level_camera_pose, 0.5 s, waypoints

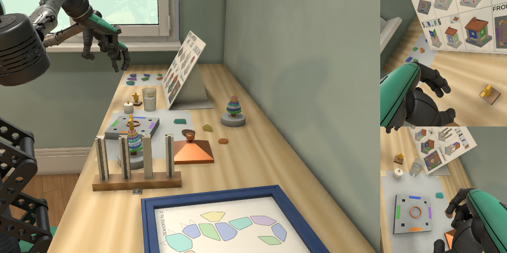R -256 197 947, 0 100 0, 63 1 78, 30, tips 16 16 107, 16 78 108, 6 44 74, -10 40 66, -22 39 59. L -288 314 1339, -1 100 0, -54 0 -84, 26, tips 15 -27 124, 24 -67 125, 6 -68 125, -10 -40 66, -21 -39 60. Base. Camera 1268, 0 40 92, 100 0 0
R436549487500600500563501578030t500500500i500500500m500500500r500500500l500500500 L428578585499600500446500416026t500500500i500500500m500500500r500500500l500500500 B500500500

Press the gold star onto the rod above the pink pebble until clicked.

R436549487499600500563501578030t500499500m500500499 L440593579499600501472500404027l500499500
